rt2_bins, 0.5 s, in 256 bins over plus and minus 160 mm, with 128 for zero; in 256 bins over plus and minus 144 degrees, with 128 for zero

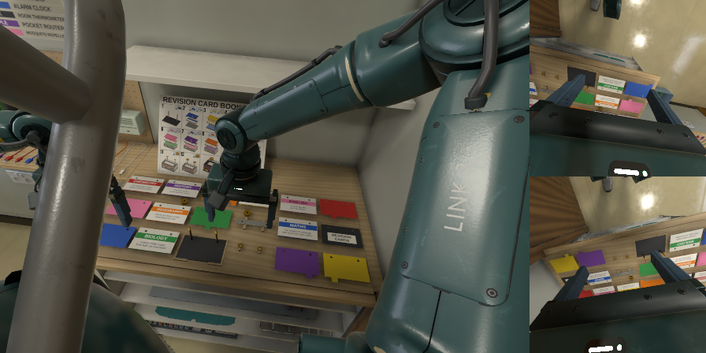R 408 -84 281, 0 0 -100, 0 100 0, 110. L 367 196 284, 0 0 -100, 0 100 0, 110. Base. Camera 61 -145 700, 76 4 -65, 10 -99 6

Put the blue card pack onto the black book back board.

0 128 128 128 128 128 128 0 128 128 128 128 128 128 0 196 191 128
